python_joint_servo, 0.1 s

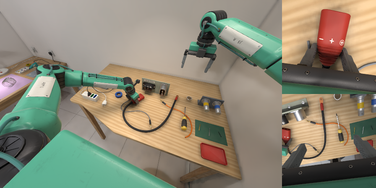R joints 99 11 -82 62 -87 102 -128, 705 -30 348, 0 0 -100, 0 -100 0, 110. L joints 80 53 -105 99 72 -54 27, 614 299 19, 23 -10 -97, -42 -91 -1, 54. Torso joints 748. Camera 131 34 651, 64 28 -71, 40 -92 0
right.servo_j([1.721, 0.187, -1.435, 1.084, -1.517, 1.783, -2.229])
right.gripper.move(0.110)
left.servo_j([1.388, 0.932, -1.838, 1.722, 1.252, -0.948, 0.477])
left.gripper.move(0.054)
torso.move(0.748)

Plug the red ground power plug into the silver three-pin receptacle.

left.servo_j([1.387, 0.934, -1.838, 1.726, 1.246, -0.946, 0.481])
left.gripper.move(0.044)
